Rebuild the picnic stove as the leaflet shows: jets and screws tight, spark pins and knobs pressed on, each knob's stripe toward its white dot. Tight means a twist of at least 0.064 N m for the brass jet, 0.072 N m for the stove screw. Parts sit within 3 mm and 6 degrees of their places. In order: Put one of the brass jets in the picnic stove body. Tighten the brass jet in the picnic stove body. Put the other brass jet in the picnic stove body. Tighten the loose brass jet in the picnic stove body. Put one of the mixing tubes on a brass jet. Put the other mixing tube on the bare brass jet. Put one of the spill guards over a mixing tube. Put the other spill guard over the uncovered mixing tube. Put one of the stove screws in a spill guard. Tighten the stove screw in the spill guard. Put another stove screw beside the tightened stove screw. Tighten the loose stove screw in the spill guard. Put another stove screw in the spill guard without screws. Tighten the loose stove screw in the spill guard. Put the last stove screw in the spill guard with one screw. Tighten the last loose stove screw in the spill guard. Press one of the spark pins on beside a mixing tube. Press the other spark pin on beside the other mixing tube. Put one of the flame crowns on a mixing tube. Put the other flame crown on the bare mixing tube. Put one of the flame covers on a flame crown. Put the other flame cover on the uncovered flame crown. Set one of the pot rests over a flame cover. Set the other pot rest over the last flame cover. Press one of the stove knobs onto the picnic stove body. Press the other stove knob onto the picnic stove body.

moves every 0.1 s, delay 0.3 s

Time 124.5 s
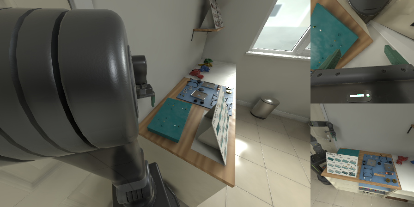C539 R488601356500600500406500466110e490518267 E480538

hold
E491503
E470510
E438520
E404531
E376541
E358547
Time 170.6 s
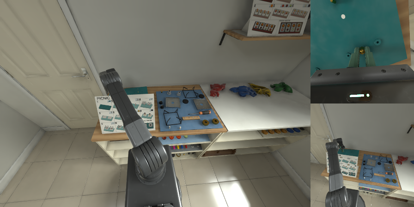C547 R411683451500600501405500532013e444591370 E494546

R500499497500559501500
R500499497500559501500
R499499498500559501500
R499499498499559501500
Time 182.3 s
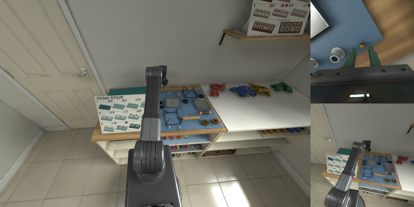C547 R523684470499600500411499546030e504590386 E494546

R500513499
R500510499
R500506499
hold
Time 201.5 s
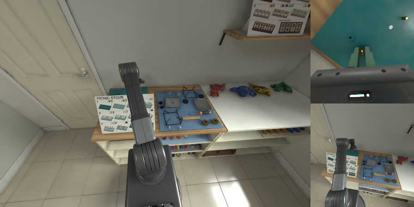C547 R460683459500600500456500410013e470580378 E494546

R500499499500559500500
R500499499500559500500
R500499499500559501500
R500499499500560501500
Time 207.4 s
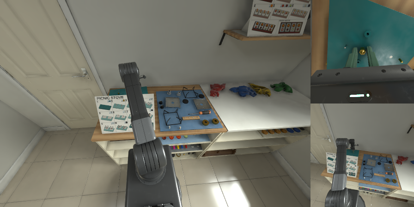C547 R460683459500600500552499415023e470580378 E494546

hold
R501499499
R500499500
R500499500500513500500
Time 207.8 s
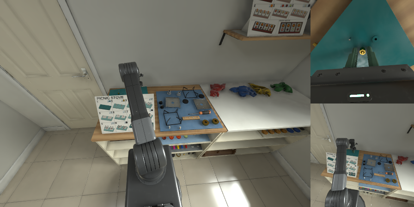C547 R460683459500600500588500453022e470580378 E494546

R500499500500535500500
R500499500500551500500
R500499500500557500500
R500499500500558500500
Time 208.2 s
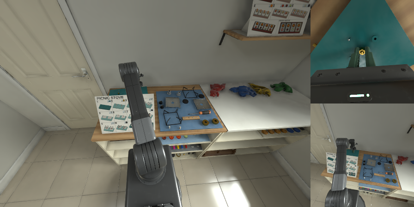C547 R460683459500600500585500447013e470580378 E494546

R500499500500558500500
R500499499500558500500
R500499499500558500500
R500499499500558500500
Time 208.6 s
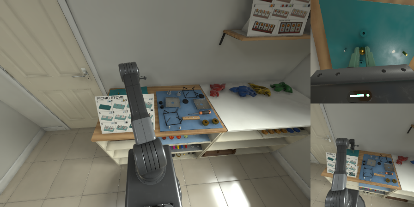C547 R460683459500600500523500403013e470580378 E494546

R500499499500557500500
R500499499500557500500
R500499499500557500500
R500499499500557500500
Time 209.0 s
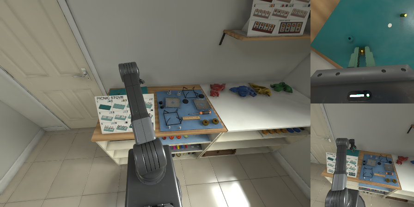C547 R460683459500600500442500419013e470580378 E494546

R500499499500557501500
R500499499500557501500
R500499499500557500500
R500499499500558500500
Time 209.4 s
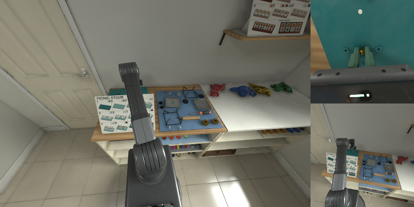C547 R460683460500600500401500490013e469580378 E494546

R499499499500558501500
R499499499500557501500
R499499499500557500500
R499499499500557500500
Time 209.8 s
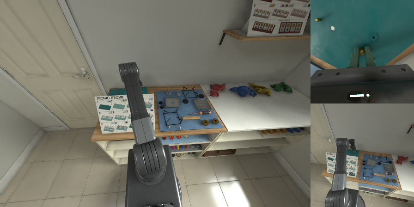C547 R460683460500600500426500568013e470580378 E494546

R499499499500557501500
R499499499501557501500
R499499499501557500500
R499499500500545500500
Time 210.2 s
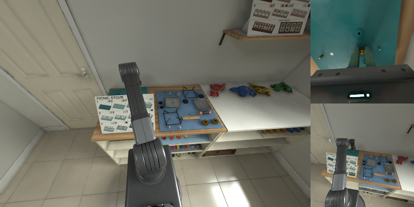C547 R460683459500600500502500600013e469580378 E494546

R500499499500523500500
hold
hold
R500499498500500500515
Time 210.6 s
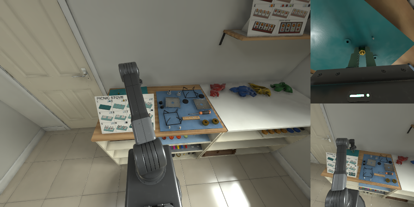C547 R460683459500600500571500571015e470580378 E494546

R500499498500500500510
hold
hold
hold
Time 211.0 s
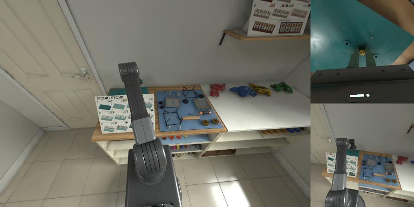C547 R460683459500600501575499566014e470580378 E494546

hold
R501498500
R501491500
R502484499
R507477499500498501500
R516476499500496500521
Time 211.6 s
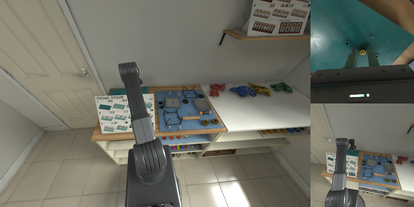C547 R460683459500600500575500566024e470580378 E494546

R533482499500492500500
R547493499499488500500
R555498500500486500500
R556500500500485500500
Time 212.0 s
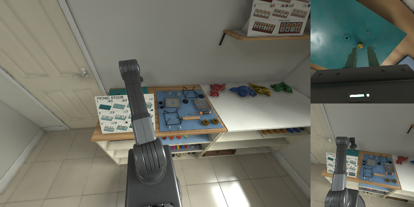C547 R463675460500600500573500568024e472575376 E494546

R556500500500485500500
R555501500500485500500
R555501499500485500500
R555500499500486499500
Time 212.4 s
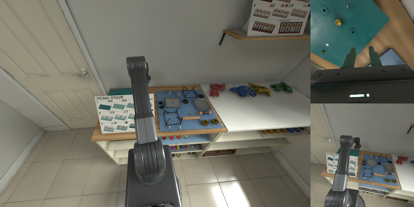C547 R485673460500600500558500581043e483571377 E494546

R555500500500486499500
R555501500500486500500
R555501500500485500500
R555501499500485500500
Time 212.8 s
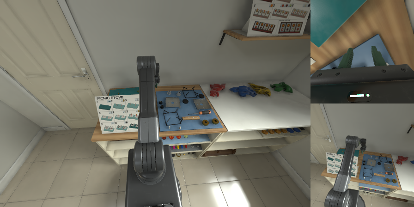C547 R508674460500600500539500592045e496572379 E494546

R555500500500486500500
R555500500500486499500
R554500500501485499500
R554501499501485500500
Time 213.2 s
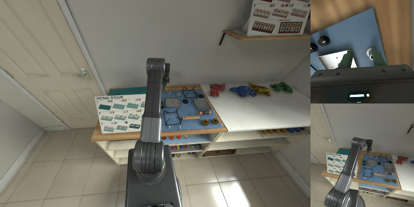C547 R529674461499600500520500598045e509575380 E494546

R551504499500487500500
R545507500500488499500
R530511500500492499500
R516512499500496500500
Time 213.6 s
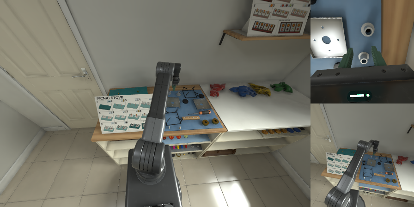C547 R552675461500600500499500600045e522582381 E494546

R505508499
hold
hold
hold
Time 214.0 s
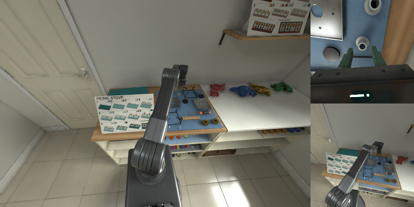C547 R569679461499600499484500599045e529592383 E494546

hold
hold
R498499499
R497499499
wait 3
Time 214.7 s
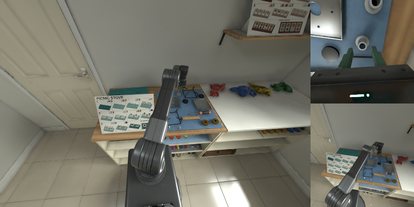C547 R570680461500600500484500599045e529592383 E494546

R500505498501499499500
R500511498
R500515499
R500516499
